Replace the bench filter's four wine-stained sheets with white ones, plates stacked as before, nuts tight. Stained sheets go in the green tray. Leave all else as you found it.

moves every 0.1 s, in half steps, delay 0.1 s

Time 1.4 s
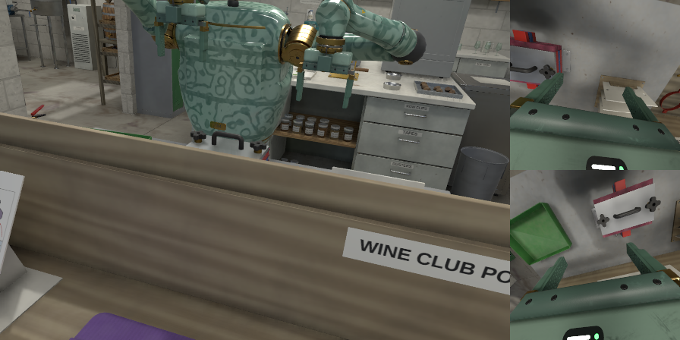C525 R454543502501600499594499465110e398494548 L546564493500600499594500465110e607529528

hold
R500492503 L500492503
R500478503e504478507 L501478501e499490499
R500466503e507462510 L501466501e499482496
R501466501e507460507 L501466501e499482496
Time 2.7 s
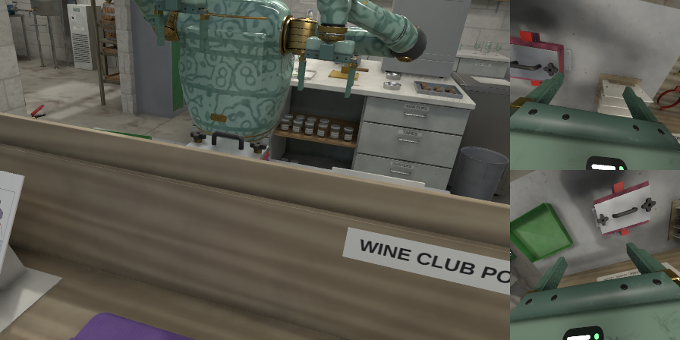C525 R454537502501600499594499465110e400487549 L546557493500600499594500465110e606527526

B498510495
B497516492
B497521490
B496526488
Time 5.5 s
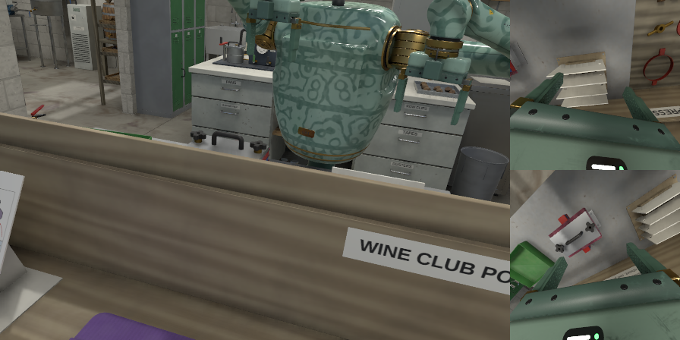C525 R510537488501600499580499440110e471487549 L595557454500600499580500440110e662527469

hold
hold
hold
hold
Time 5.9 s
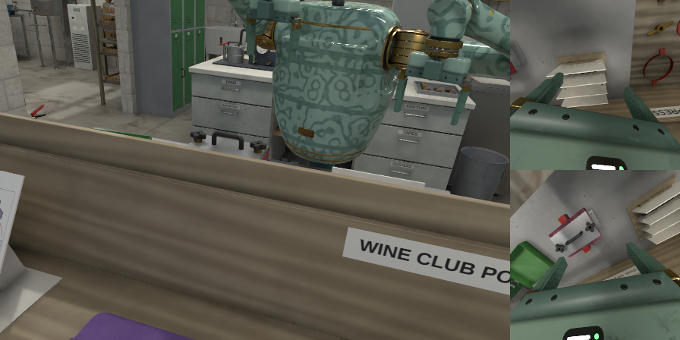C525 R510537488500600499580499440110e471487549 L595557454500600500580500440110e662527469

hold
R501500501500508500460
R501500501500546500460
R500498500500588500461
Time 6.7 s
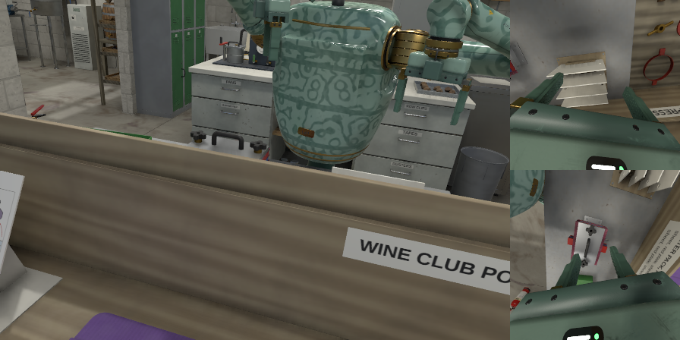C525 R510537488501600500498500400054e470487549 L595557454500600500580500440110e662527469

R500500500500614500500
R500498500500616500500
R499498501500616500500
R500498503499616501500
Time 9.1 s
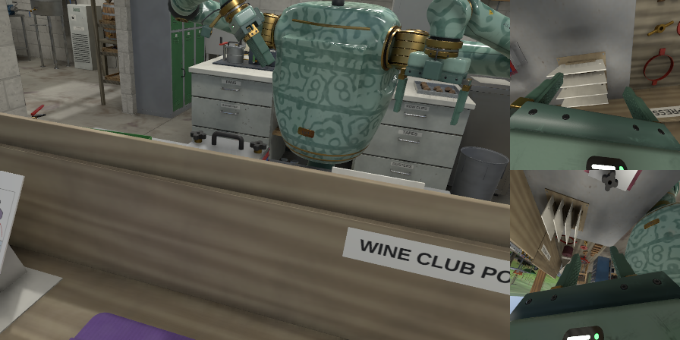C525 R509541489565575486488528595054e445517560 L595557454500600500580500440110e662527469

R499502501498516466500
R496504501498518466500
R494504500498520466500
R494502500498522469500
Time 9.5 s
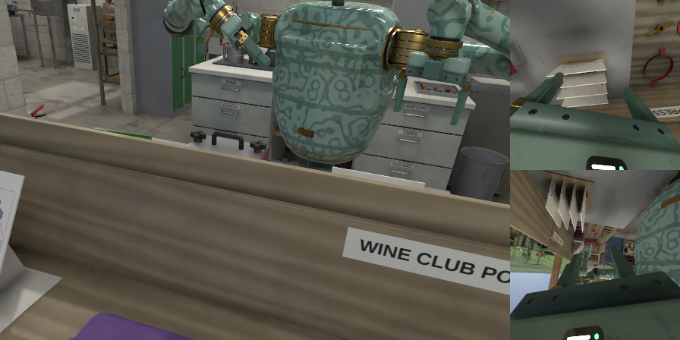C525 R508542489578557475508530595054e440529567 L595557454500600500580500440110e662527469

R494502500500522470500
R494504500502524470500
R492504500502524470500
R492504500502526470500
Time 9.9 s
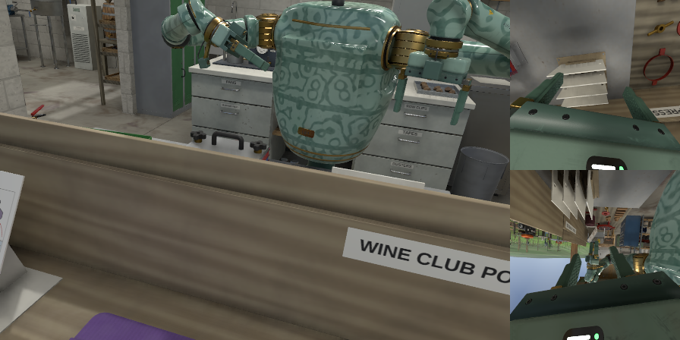C525 R506543488583540461530526592054e437539575 L595557454500600500580500440110e662527469

R489504500502528473500
R489506500504528475500
R487506498506528475500
R486508500506528475500
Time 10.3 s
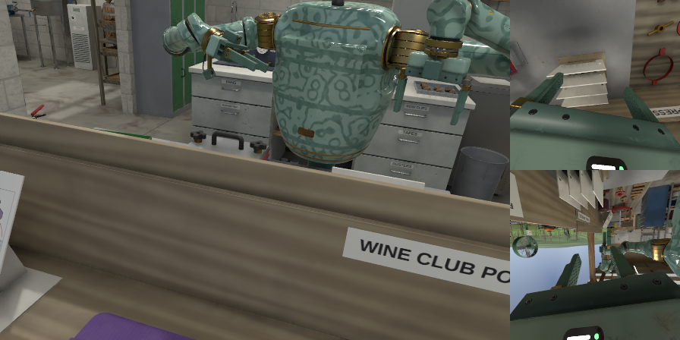C525 R504544488580525445552515584054e436545584 L595557454500600500580500440110e662527469

R486510500508528476500
R484510501509530478500
R483512499511530479500
R483512499512530481500
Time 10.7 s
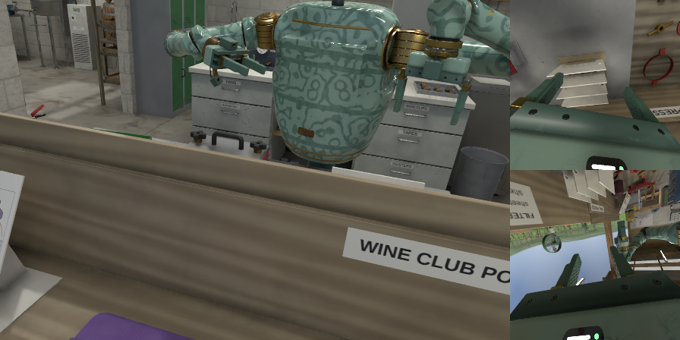C525 R500546488570517431570500571054e435547592 L595557454500600500580500440110e662527469

R483514499512530481500
R484514501512530483500e491436522
R486514502513526485500e493400507
R487510504512522486500e499380496
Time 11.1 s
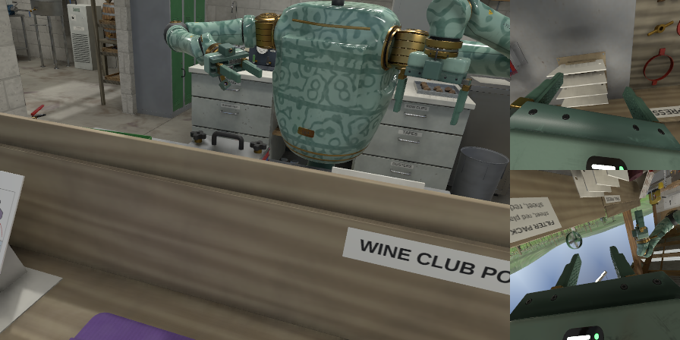C525 R497549488557515419582485555054e434534596 L595557454500600500580500440110e662527469

R483514502512524486500
R477516502515528486500
R472520502517532486500
R473522503520532487500e512454489
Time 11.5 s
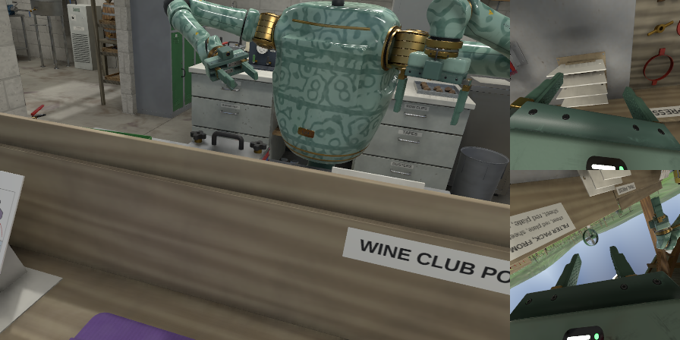C525 R493552488542517411589471536054e436514594 L595557454500600499580500440110e662527468

R474524505522530488500e510470490
R476526506523528487500e510470490
R477524505523528487500e510472488
R477524505523530489500e509476486
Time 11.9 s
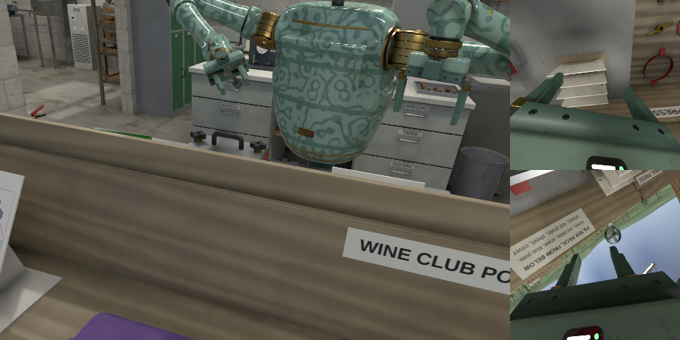C525 R488557489527526407590460515054e437509593 L595558454500600500580500440110e662527469

R477524508523530489500e509476486
R477526511526528490500e510476488
R477526508526526490500e510476485
R477526508529526490500e510476485
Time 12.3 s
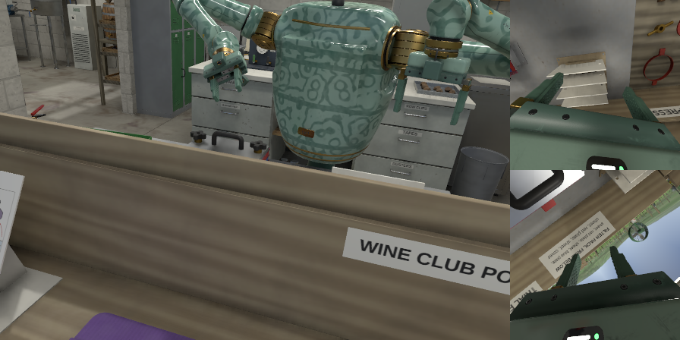C525 R483563491509543410586452486054e439503590 L595557454500600500580500440110e662527469

R477526511529526490500e512474486
R477526513529524490500e515472486
R477528513530524491500e515472484
R478526512531522493500e516474479
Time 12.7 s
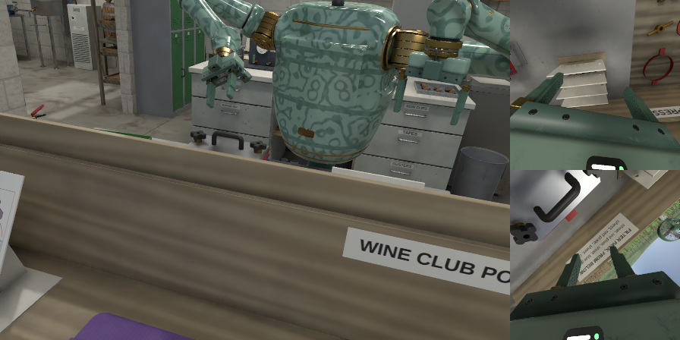C525 R478568493498560420578451461054e442498587 L595557454500600499580500440110e662527469

R478528512531522493500e516472479
R477526513531520493500e519476477
R478528515533520491500e518478478
R480526516534518493500e516482476
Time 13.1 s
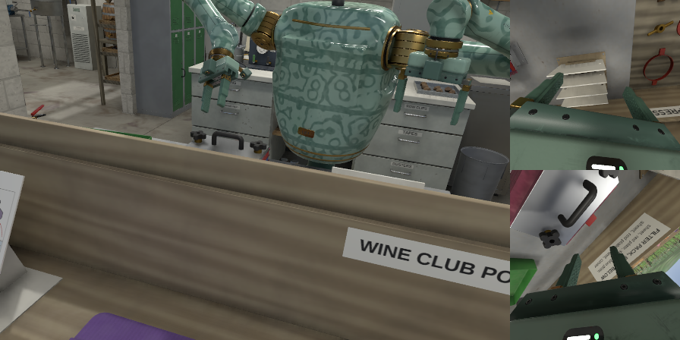C525 R474574496492577436568458440054e445494582 L595557454500600500580500440110e662527468

R480526516534518493500e514490474
R480526516534516493500e509496475
R482526516536514491500e504506475
R482524516536514491500e498516477
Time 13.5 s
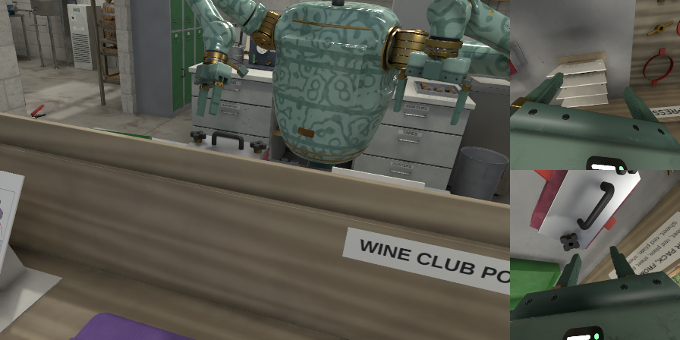C525 R469580499490590458558471424054e447493577 L595557454500600499580500440110e662527469

R482524516536512491500e494524476
R482524516536510491500e492530474
R485522516534508490500e494532473
R487520515531508490500e492538474
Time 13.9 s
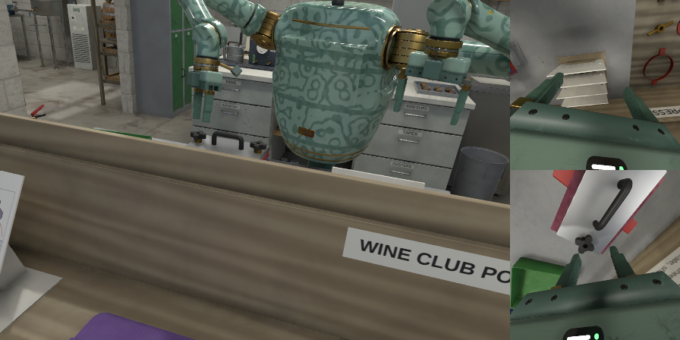C525 R466585502495598483550488414054e446499572 L595557454500600500580500440110e662527469

R490516512527506491500e494534479
R493510510521502494500e496526481
R496506507513502496500e498518489
hold
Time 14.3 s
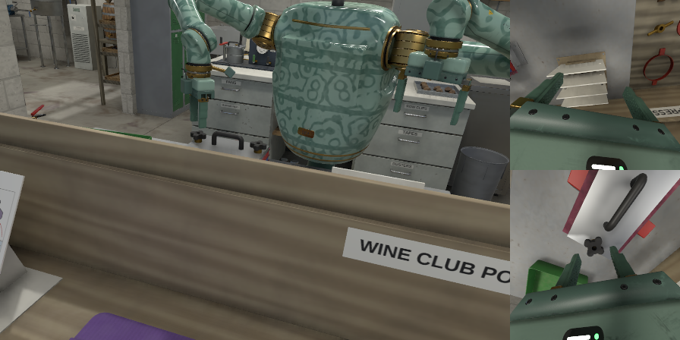C525 R464587504500600498548499412054e445504569 L595557454500600499580500440110e662527469

R500502503503500500500
hold
hold
L500500500500546500460
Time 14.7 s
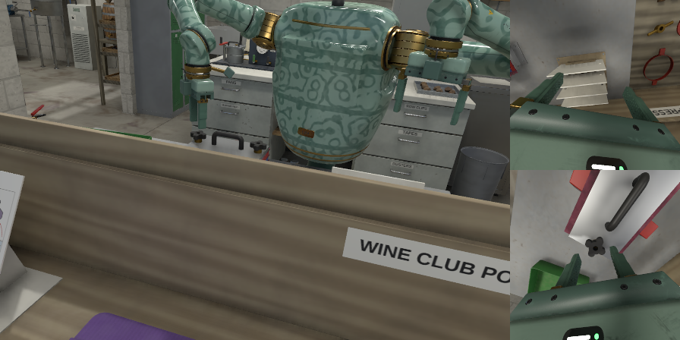C525 R464588504500600500548500412054e445505568 L595557454500600500580500440110e662527469

L501500501500592500460
L501498501500614500464
L501498501500616500500
L500500500500616500500
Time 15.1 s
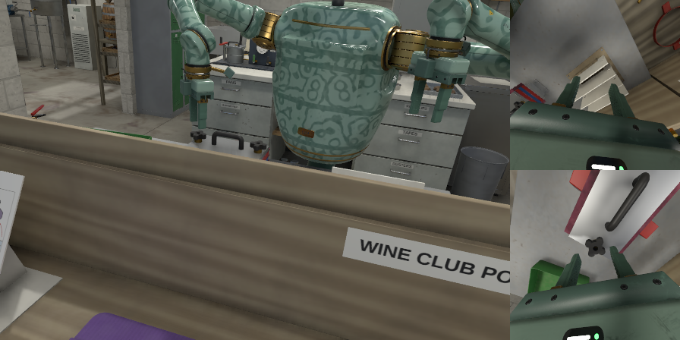C525 R464588504500600500548500412054e445505568 L595557454500600500518500402054e662528468

L500500500500614500500
L500498500500614500500
L500498503500616500500
L500500503500616500500
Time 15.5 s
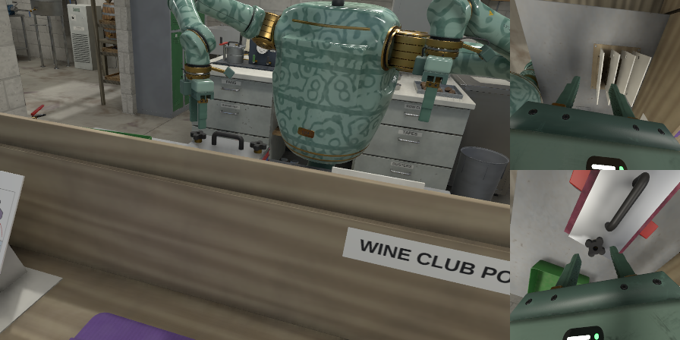C525 R464588504500600500548500412054e445505568 L595557454500600500439500420054e662528468

L500500500500614500500
L500500500500614500500
L494502503500610500500
L463512519501584501500
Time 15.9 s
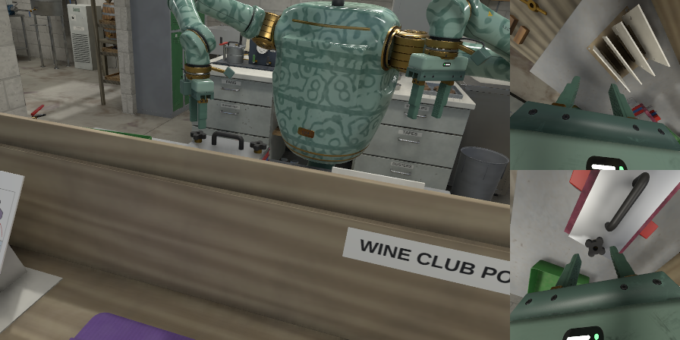C525 R464588504500600500548500412054e445505568 L595558454500600500401500489054e661529467

L427522533504554502500e448504456
L408530539506536500500
L405530539504532499500
L407530541503530500500
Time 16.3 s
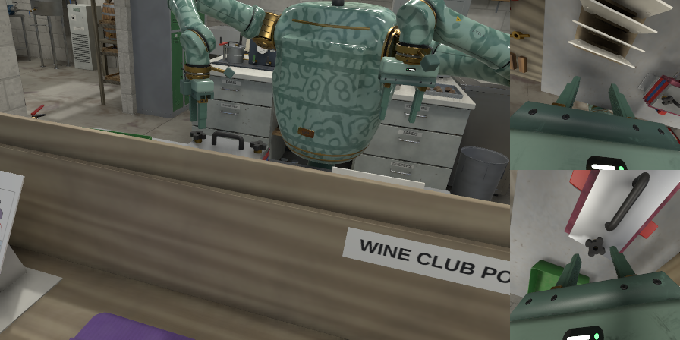C525 R464588504500600500548500412054e445505568 L580563460501600503402500520054e651530460

L408530542504530502500
L407530541503530500500
L407532541501530501500
L405532539501530501500
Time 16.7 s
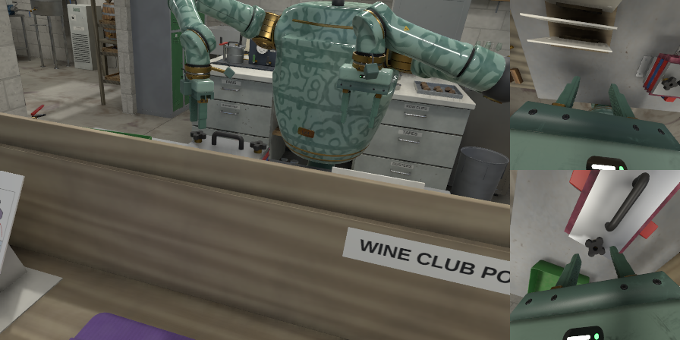C525 R464588504500600500548500412054e445505568 L558570470502600505410500544054e624536449

L407530538501530501500
L407530538499530501500e390536499
L405532539497530503500e388540509
L404532541498530504500e396530515
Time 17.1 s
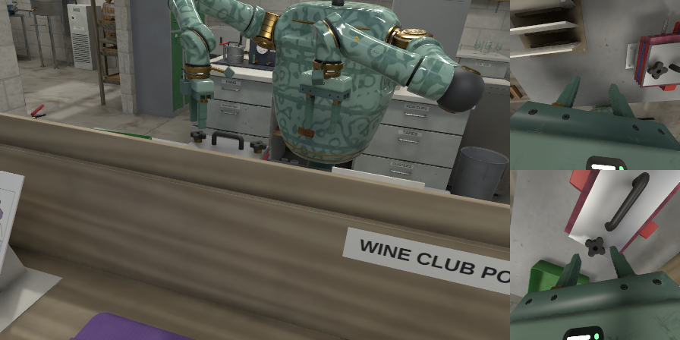C525 R464588504500600500548500412054e445505568 L539576478503600504423500563054e601542448

L405532539498530504500e402522521
L407530538497532503500e403526528
L407530538496532504500
L414528534496528504500
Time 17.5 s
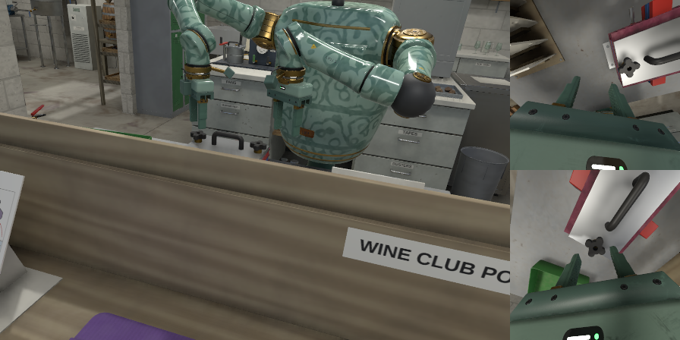C525 R464588504500600500548500412054e445505568 L519583486502600502440500580054e581548454

L427524530497524506500
L445518524498518504500
L461512514497512503500
L479506506497506503500
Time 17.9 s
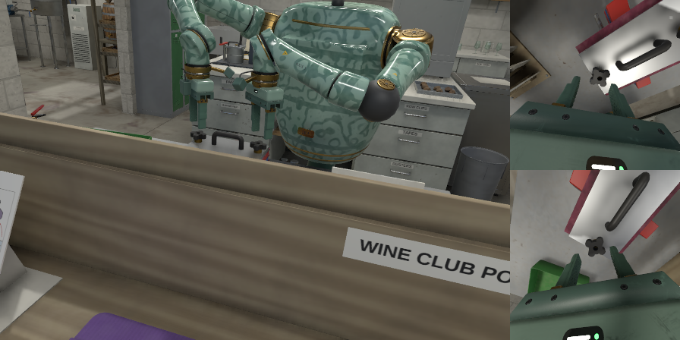C525 R464588504500600500548500412054e445505568 L507587492501600501452500587054e569552461

hold
hold
hold
hold
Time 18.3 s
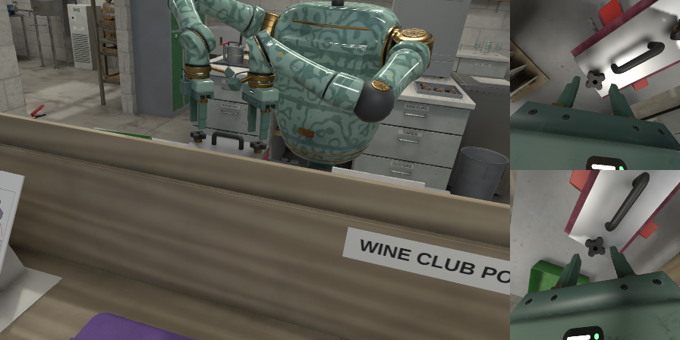C525 R464588504500600500548500412054e445505568 L506587492500600500452500588054e569553462

R500518500499502501500 L504510504
R500536500 L507520507501500501500
R501542499 L508530506e511536509
R501534499 L507532504
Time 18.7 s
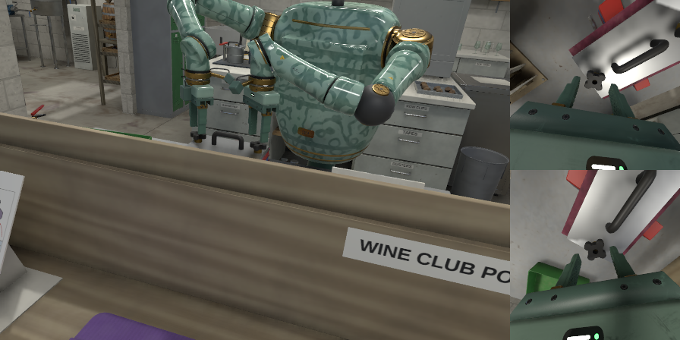C525 R464593504500600500547500412054e444507567 L507590493499600500452499588054e570555462

R501520501 L504530504
L503522503
L501512501
hold
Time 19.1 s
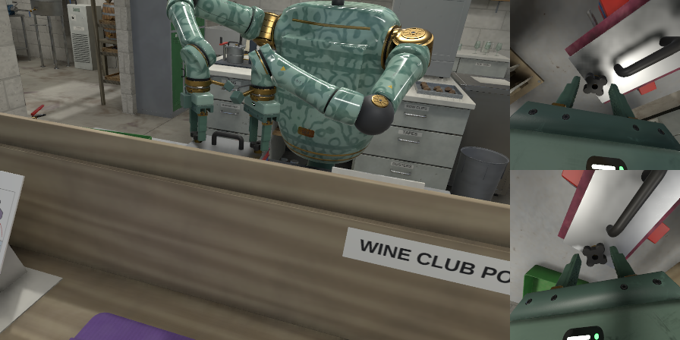C525 R464596504499600500547500412054e444509566 L507596493499600501452499588054e571562464

hold
R500498500499500501460 L501498501500498500460
R500498500499500501460 L501498501500498500460
R501498501500500500460 L500498500499500501460
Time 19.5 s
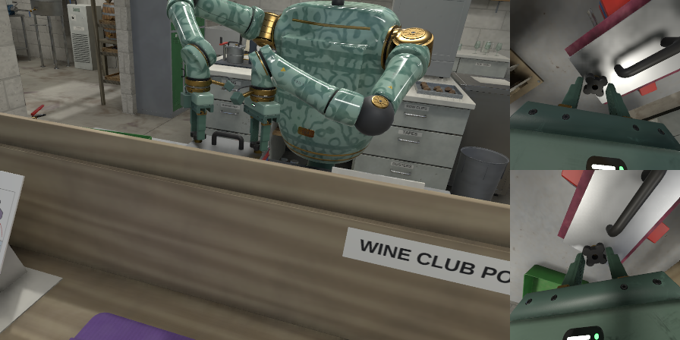C525 R464596504499600499547500412036e444509566 L507596493499600500451499587036e571561464

R501498501 L500498500499500501490
L500498500500500500490
L500498500500500500490
R501498501500498500500 L500498500500498500500
R501498501500484500500 L500498500500486500500
R501498501500468500500 L500498500500468500500
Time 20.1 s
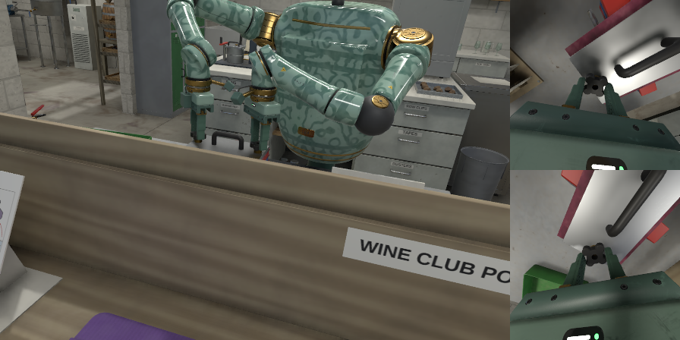C525 R464596504499600499550500414036e444509566 L507596493499600500449499586036e571561464

R501498501500446500500 L500498500500446500500
R501498501501428499500 L500498500500428500500e502484490
R501498501501408499500 L500498500500412500500
R501498501500394500500 L500498500501400501500
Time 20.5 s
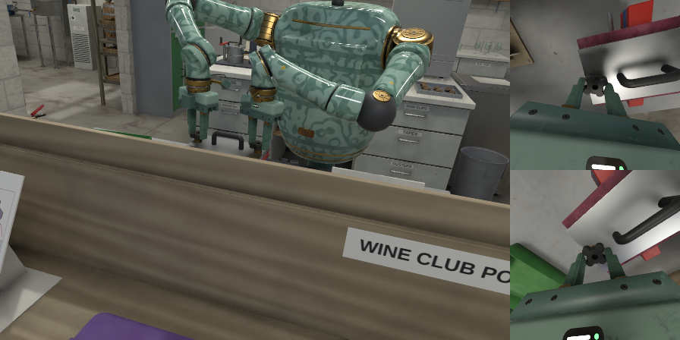C525 R464596504499600499586500448036e442514567 L507596493499600500415499552036e571557462

R501498501500388500500 L501498499501396501500
R500498503500386500500 L501498499500394500500e503470489
R499498501501384501500 L501498499500392500500
R499498501501386501500 L501498499500394500500
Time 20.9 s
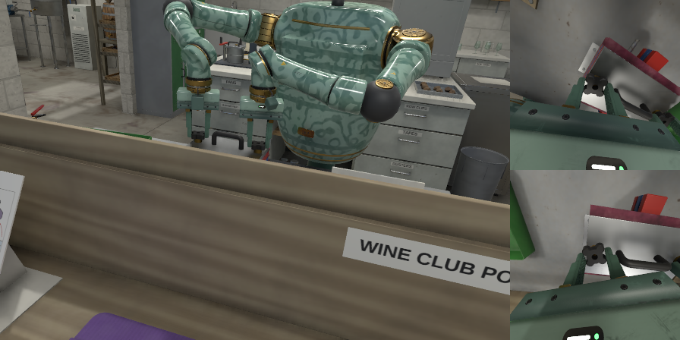C525 R464596504500600499596501528036e440520569 L507596493499600500402499479036e571550459

R499498501501386501500 L501498499500394500500
R497498500501386501500 L503498497500394500500e502470493
R496498501501386501500 L504498499500394500500
R496498501501386501500 L504498499500394500500
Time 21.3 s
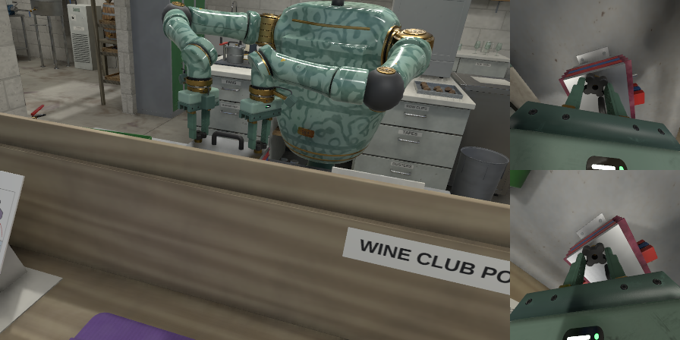C525 R465596504500600499545501589036e439526570 L507596493499600500443499418036e571544458

R496498498501386501500e497522503 L504498499500394500500
R496498498501386501500 L504498499501396499500
R496498498501386501500 L503498500503394500500
R494498497499386501500 L504498502503394500500e501470499
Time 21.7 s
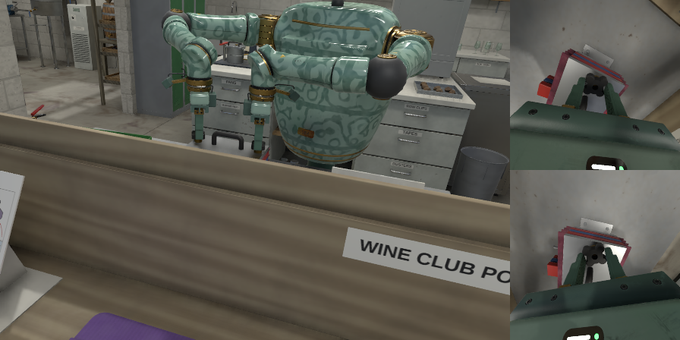C525 R465596505500600500465500594036e438531571 L507596493499600500515500401036e571536457

R496498496499386501500 L504498502503394500500
R496498496499386501500 L504498502503394500500
R497498494499386501500 L504496502503394500500
R497498494499384501500 L504496502503394500500e499470501
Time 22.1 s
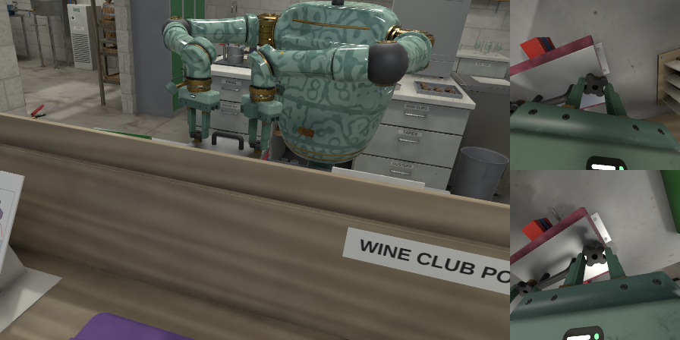C525 R464596505500600500407500537036e438537572 L507596493499600499579500439036e570529458

R497498494499386501500 L503496503504394502500
R499498493499392501500 L503496503504398502500
R499498493499424501500 L501496501503428503500
R499498493499456501517 L501496501501458501517
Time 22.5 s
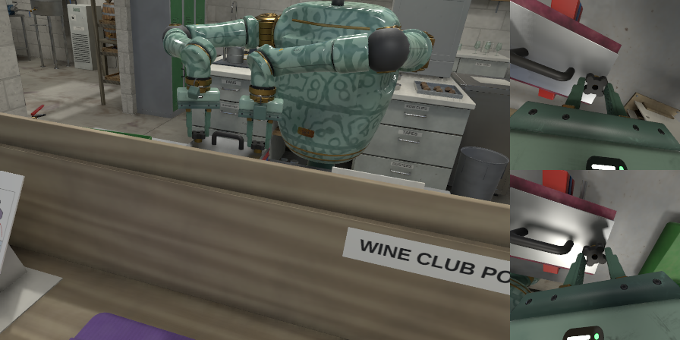C525 R464596505500600500406500467036e439541572 L507596493499600500600501501036e569524459

R500498494497478500500 L501496501501478501500
R502498496497496500500 L501496501501496501500
R503498500499542501500e499484499 L501500501501540501500
R501498501500588500500 L500500503499586501500
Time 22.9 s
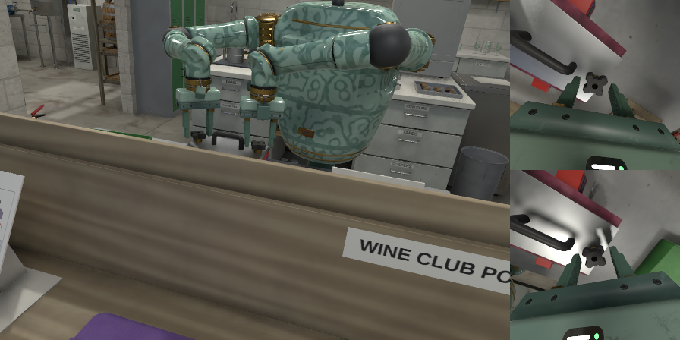C525 R464596504499600499405499468053e439541572 L507596493499600501600501499053e570524458

R501500501500612500500 L501500501499612501500
R500500500499614499500 L501500501499614501500e506542495
R500498500499614499500 L500500500500614500500
R501498501500616500500 L501500501499616499500
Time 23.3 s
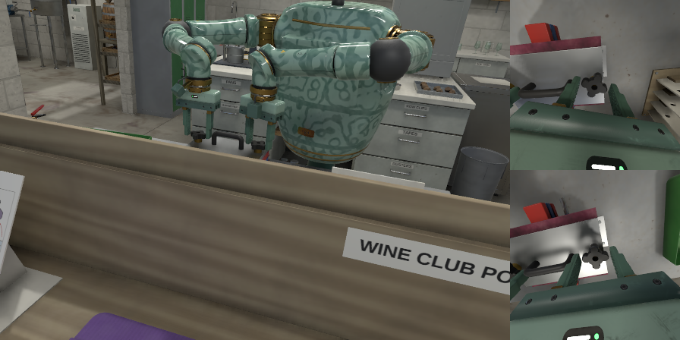C525 R464596504500600499412500547053e438536572 L507596493498600501568502427053e571532457

R501500501500616500500 L501500501497616500500
R501500501500616500500 L501500501499616501500e503540500
R500498500500616500500 L501500501500616500500
R501498501500616500500 L500500500499616499500
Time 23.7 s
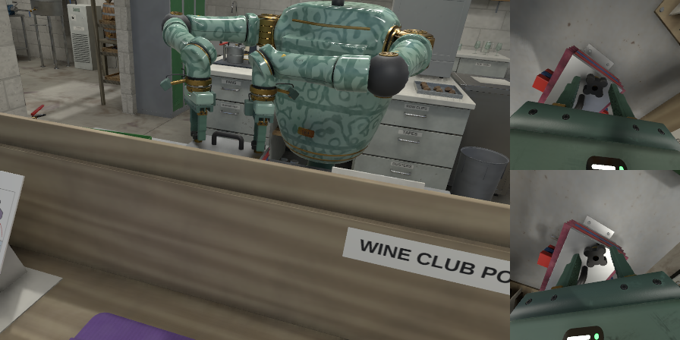C525 R464596504499600499477500597053e438531571 L507596493499600501490501400053e572539457

R501498501500614500500e503466497 L500498500497614500500
R500500503500614500500 L501500501499614501500
R500498500500616500500 L501500501499616501500e503542506
R500500500500614500500 L501500501500616500500
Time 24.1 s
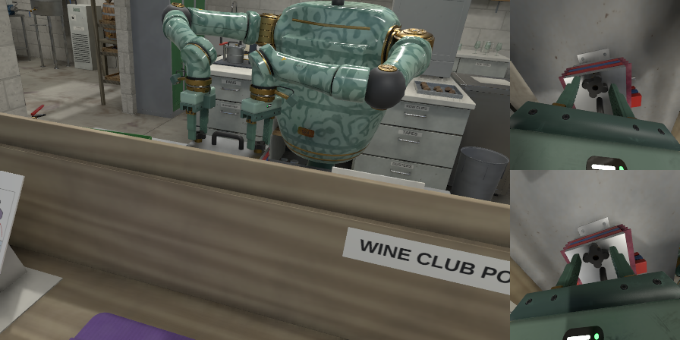C525 R464596504499600500556501583053e439524570 L507596493498600501420499440053e572546458

R500498500500614500500 L500500500499614499500
R501498501499616499500 L499500501497614500500e500536511
R501498501497616500500 L500500503499614501500
R501498501499614501500 L501498501500616500500
